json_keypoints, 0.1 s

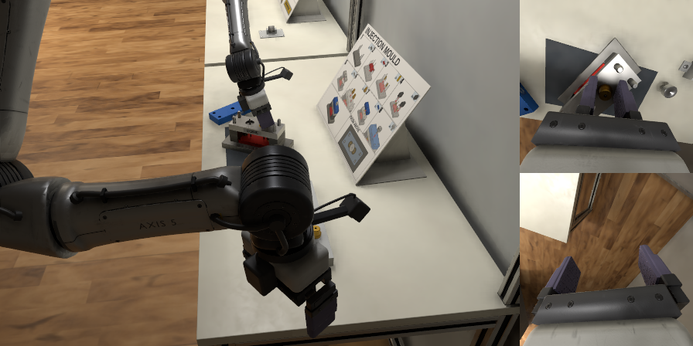R 308 -429 275, 9 4 -100, 71 -70 3, 94. L 199 287 98, 28 9 -95, 29 -96 0, 29. Base. Camera 327 -777 738, -11 78 -61, 99 11 -4
{"right": {"points": [297.6, -433.9, 394.5, 267.3, -388.9, 273.2, 348.4, -468.9, 276.8]}, "left": {"points": [164.9, 276.4, 212.6, 206.2, 263.4, 98.0, 191.7, 310.5, 98.1]}, "base": [0.0, 0.0, 0.000]}

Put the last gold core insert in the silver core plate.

{"left": {"points": [165.5, 275.5, 215.6, 206.9, 262.6, 101.0, 192.3, 309.8, 101.1]}}
